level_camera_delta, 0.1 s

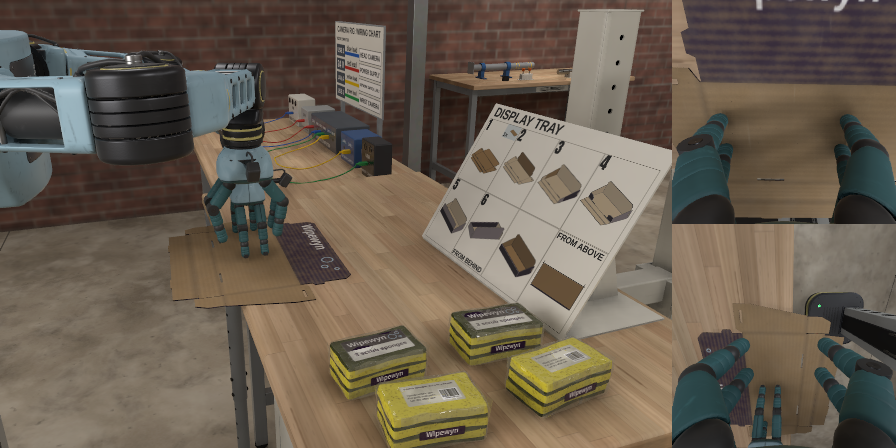R -142 339 870, -1 100 0, -95 -1 -31, 70, tips 19 -43 131, 19 43 131, -19 43 131, -19 -43 131. L -176 446 1087, 1 100 0, 29 0 -96, 112, tips 19 66 131, 19 -67 131, -19 -67 131, -19 67 131. Base. Camera 460, 0 36 93, 100 1 0

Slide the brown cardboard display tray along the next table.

R500500500500500500499i500500501m500500501r500500501 L488503497500499501500t500500500i500500500m500503501r500498501 B500500500
